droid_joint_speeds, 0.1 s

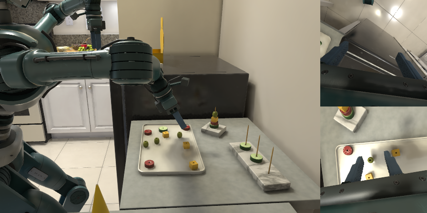R joints 98 42 -111 107 -120 70 89, 536 -196 78, 48 -12 -87, -25 -97 0, 48. L joints 137 57 -103 119 125 -101 62, 329 229 308, 0 0 -100, 0 100 0, 110. Torso joints 340. Base. Camera 151 -891 430, 38 86 -35, 92 -40 0

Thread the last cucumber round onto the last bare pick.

[0.04, -0.53, 0.01, 0.04, 0.07, 0.23, 0.49, 0.57, 0.04, -0.03, 0.02, -0.07, 0.05, -0.05, -0.01, 0.00, -0.027, 0.000, 0.000, 0.00]
